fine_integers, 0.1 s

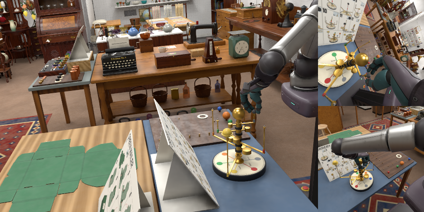R 400 295 242, -26 -12 -96, 50 -87 -3, 19, tips 15 30 125, 24 63 125, 7 64 125, -10 41 64, -21 38 58. Base. Camera 773 1422 736, -1 -93 -36, -99 5 -9
40017,29474,24194,29574,8005,-4373,1862,1477,2987,12451,2409,6321,12515,667,6377,12516,-987,4131,6363,-2077,3825,5821,0,0,0

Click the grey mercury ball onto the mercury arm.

39919,29429,24608,30157,8240,-1198,1850,1484,2974,12454,2408,6253,12515,665,6384,12514,-988,4129,6473,-2036,3837,5841,-2,-15,-5
